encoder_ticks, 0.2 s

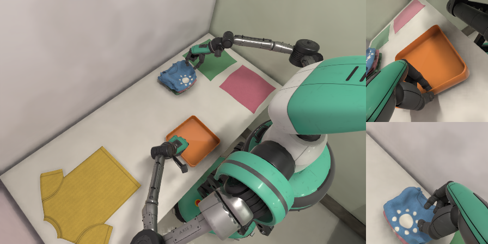R joints 67 60 -72 94 84 -38 8, 575 -196 155, 3 27 -96, 90 41 14, 13, tips 15 27 124, 15 67 125, 6 43 74, -10 40 66, -22 39 59. L joints 35 69 -63 122 86 -47 -50, 309 146 36, 0 0 -100, -4 100 0, 0, tips 15 -41 124, 16 -53 125, 6 -46 63, -10 -43 56, -22 -42 51. Torso joints 276. Base. Camera 129 442 992, 26 -39 -88, -71 -70 10
2813,2725,1228,3118,2999,1617,2137,13,15,27,124,15,67,125,6,43,74,-10,40,66,-22,39,59,2445,2838,1329,3441,3023,1514,1480,0,15,-41,124,16,-53,125,6,-46,63,-10,-43,56,-22,-42,51,276,0,0,2048

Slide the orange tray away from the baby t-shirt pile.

2813,2725,1228,3117,2999,1617,2138,13,15,27,124,15,66,125,6,43,75,-10,40,66,-22,39,60,2435,2875,1340,3433,3075,1521,1423,0,16,-53,119,18,-40,120,6,-45,63,-10,-43,56,-22,-42,51,276,0,0,2048
